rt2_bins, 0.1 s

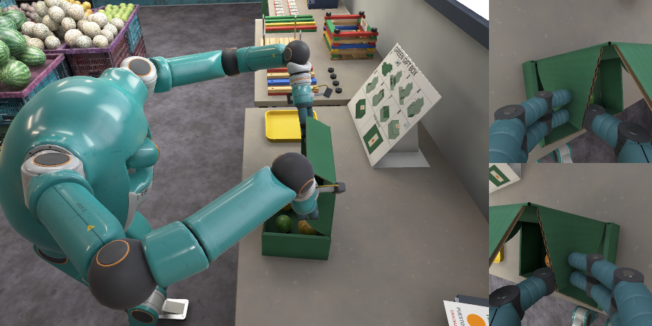R 586 -122 202, 18 54 -82, 13 -84 -53, 3, tips 0 -14 146, 12 6 146, -12 6 147. L 587 131 203, 18 -53 -83, -14 -85 52, 2, tips 0 11 146, 12 -7 145, -12 -8 146. Base. Camera 535 -711 790, -12 77 -63, 99 12 -4

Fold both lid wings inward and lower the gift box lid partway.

0 125 130 125 136 121 118 254 128 128 128 128 128 128 128 128 128 125 125 125 120 120 137 255 128 128 128 128 128 128 128 128 128 128 128 128
